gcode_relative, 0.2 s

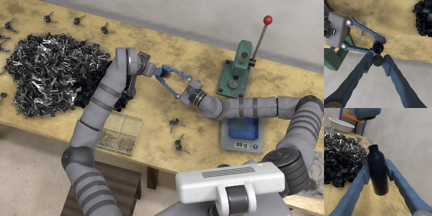R 620 -197 918, 93 36 -3, 32 -80 51, 28. L 599 -144 1013, 16 -49 -86, 85 51 -13, 21. Camera -55 242 2303, 36 -24 -90, -50 -87 3

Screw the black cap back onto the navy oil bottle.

T1 G91 G1 X0.0 Y-0.1 Z0.0 A0.0 B0.0 C0.0 S0.2
T2 G91 G1 X0.0 Y-0.1 Z0.0 A0.0 B0.0 C0.0 S0.0
